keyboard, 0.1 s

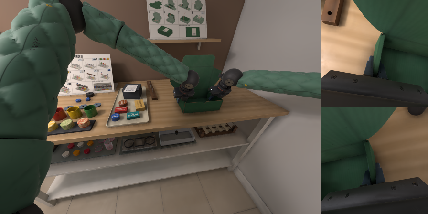R 346 367 633, -7 87 50, 99 0 15, 8. L 123 364 601, -8 87 49, 99 1 15, 8. Base. Camera 1237, 0 57 82, 100 0 0

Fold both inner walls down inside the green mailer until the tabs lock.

R> x4 L> x4
